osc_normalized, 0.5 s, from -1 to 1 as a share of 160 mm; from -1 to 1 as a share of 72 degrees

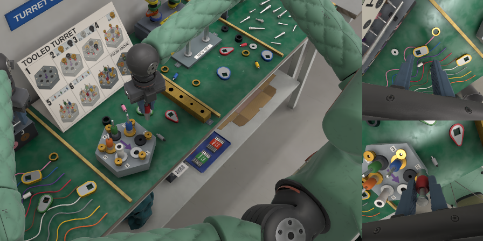R 612 190 175, 0 0 -100, -23 -97 0, 21. L 785 513 231, 0 0 -100, -82 -57 0, 29. Base. Camera -23 643 1198, 42 -40 -82, -67 -74 2

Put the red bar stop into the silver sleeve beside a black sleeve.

[-0.258, 0.493, -0.184, 0.000, 0.000, 0.000, 1.00, -0.001, 0.002, 0.000, 0.000, 0.000, 0.000, 0.47, 0.000, 0.000, 0.000]
